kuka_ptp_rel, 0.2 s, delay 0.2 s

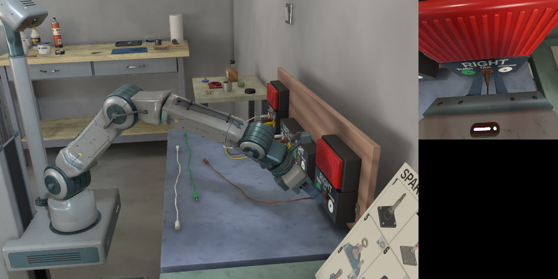R joints 33 41 11 66 22 35 -42, 770 -280 75, 70 2 -71, 2 -100 0, 26. Torso joints 280. Base. Camera 457 -1149 589, 5 93 -37, 100 -6 -4

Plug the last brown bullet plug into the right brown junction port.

PTP_REL {A1 0.90, A2 -0.85, A3 0.81, A4 0.39, A5 0.24, A6 1.01, A7 -1.15}
